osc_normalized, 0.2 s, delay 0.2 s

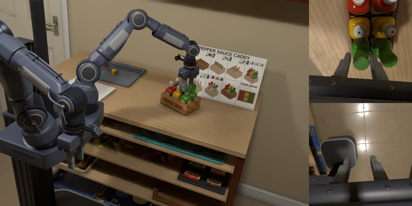R 350 -330 242, 0 0 -100, 0 -100 0, 40. L 470 521 147, 0 0 -100, 46 89 0, 39. Base. Camera 857 -1023 962, -30 81 -50, 92 38 7

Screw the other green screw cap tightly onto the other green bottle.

[0.000, 0.000, 0.000, 0.000, 0.000, 0.000, 0.27, 0.004, -0.001, 0.004, 0.002, 0.000, 0.245, 1.00, 0.000, 0.000, 0.000]
